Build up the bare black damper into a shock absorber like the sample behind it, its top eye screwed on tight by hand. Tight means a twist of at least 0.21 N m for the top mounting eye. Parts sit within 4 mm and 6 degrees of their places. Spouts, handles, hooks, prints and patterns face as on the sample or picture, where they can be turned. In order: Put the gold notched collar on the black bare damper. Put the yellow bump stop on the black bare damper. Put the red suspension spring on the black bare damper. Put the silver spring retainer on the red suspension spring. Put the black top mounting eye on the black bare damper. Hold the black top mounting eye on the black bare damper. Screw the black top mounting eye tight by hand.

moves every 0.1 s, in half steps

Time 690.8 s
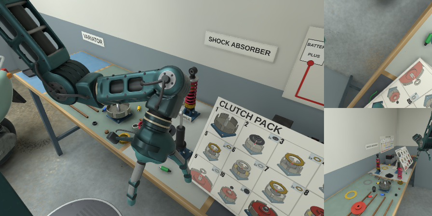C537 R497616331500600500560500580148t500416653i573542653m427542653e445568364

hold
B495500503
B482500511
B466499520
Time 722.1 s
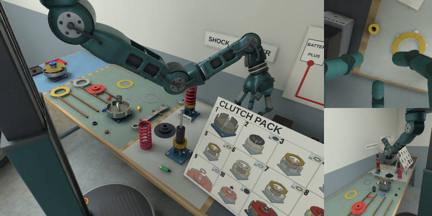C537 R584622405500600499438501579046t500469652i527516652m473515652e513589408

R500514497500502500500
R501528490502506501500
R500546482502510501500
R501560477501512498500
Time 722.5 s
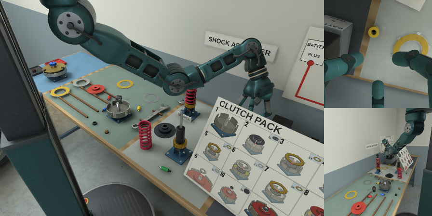C537 R584628403499600500441500581046t500469652i527515652m473515652e512590406

R500570476500514500500
R501570477500516500500
R503554481500512500500
R500536487500508497500
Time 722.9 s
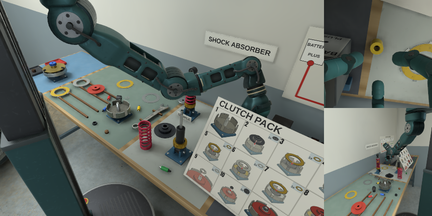C537 R584641398499600500450499586046t500469652i527516652m473515652e511592404

R500516494
R498506499500502500500
R500500500
hold
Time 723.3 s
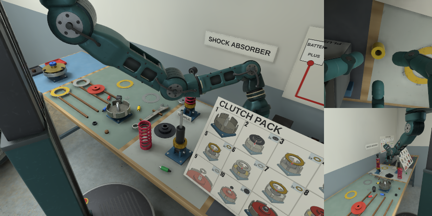C537 R584643397500600500451500587046t500469652i527516652m473515652e511592404

R500502500
R500508500
R498518499
R498532499
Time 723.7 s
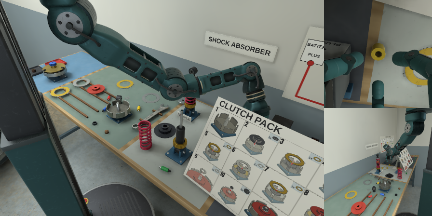C537 R584645397500600500451500587046t500469652i527516652m473515652e511593404

R500544500
R499546502
R499542502
R500534500
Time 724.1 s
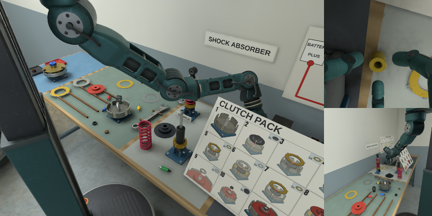C537 R584654397499600500451500587046t500469652i527516652m473515652e510593404

R500524500
R500512500
hold
hold
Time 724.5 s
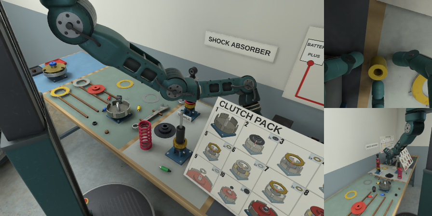C537 R584657397500600500451500587046t500469652i527516652m473515652e511593404

R500500500t500502500i498499500m501499500
Rt500508500i494496500m506496500
Rt500511500i490495500m509495500
Rt500511500i490494500m509495500
Rt500502500i499499500m501499500
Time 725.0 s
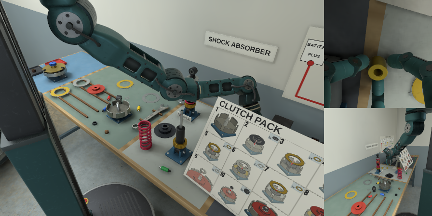C537 R584658397500600500451500587027t500479652i519511652m481511652e511593404

Rt500508496i490494495m511494495
Rt500519490i477487485m524486485
Rt500529483i465480473m535480474
R500498500t500529482i466480472m535480472
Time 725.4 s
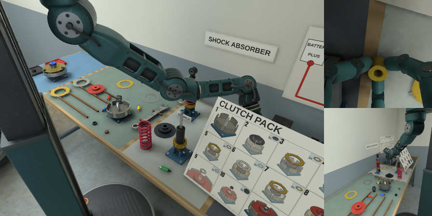C537 R584658397500600500451500587019t500482651i515509650m484509651e511593404

R500486500i467481473
R500468500500498500500m534480473
R500442500500492500500
R502422501500486500500
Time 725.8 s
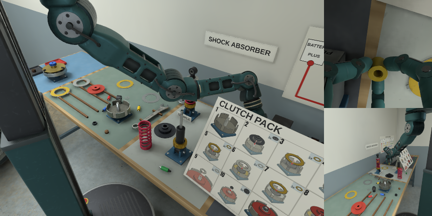C537 R584651397500600500449500586019t500483651i515509650m484509650e510594404

R507404504500476500500
R516394506500466500500
R528390511499462502500
R535396514499460502500
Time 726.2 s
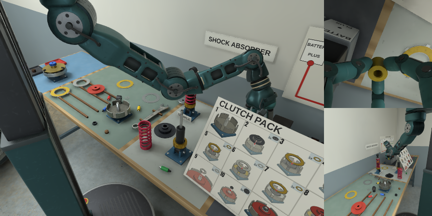C537 R587630399500600500432500573019t500483651i515509650m484509650e513591404

R543402521500460500500
R550410522500462500500
R551422523500464500500
R549436523500468500500
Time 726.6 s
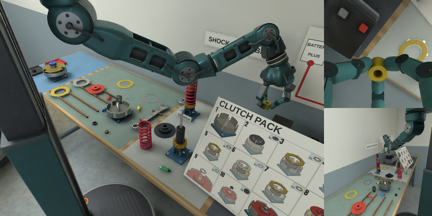C537 R597611403500600499414500551019t500483651i515509650m484509650e521577405

R538454517501478498500
R526468512501486498500
R512484505500492500500
hold
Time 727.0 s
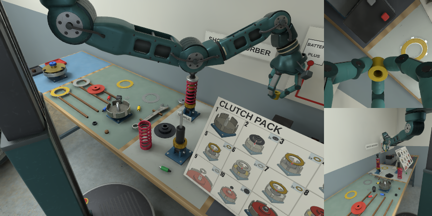C537 R603604406500600499409500540019t500483651i515509650m484509650e525567405

R500500500501500498500
hold
hold
hold
